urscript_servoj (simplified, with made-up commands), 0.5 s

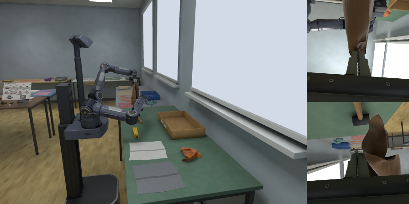R joints 20 94 85 88 -72 46 -32, 489 178 204, -2 89 -45, -100 -2 0, 2. L joints 52 24 40 80 35 93 -103, 453 243 414, 2 -95 -32, 100 2 -1, 2. Torso joints 594. Base. Camera 312 -1622 688, 17 95 -25, 99 -17 0
right: servoj([0.3535, 1.6414, 1.4854, 1.5424, -1.2622, 0.8090, -0.5630])
right: rq_move(251)
left: servoj([0.9061, 0.4161, 0.7063, 1.3883, 0.6069, 1.6266, -1.7977])
left: rq_move(250)
set_torso([0.594])
set_base([0.000, 0.000, 0.0000])

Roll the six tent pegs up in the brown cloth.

right: servoj([0.3440, 1.5665, 1.4732, 1.5398, -1.2445, 0.8782, -0.5249])
right: rq_move(255)
left: servoj([0.8795, 0.4052, 0.6951, 1.3601, 0.5534, 1.6278, -1.7719])
left: rq_move(255)
set_base([0.000, 0.000, -0.0001])
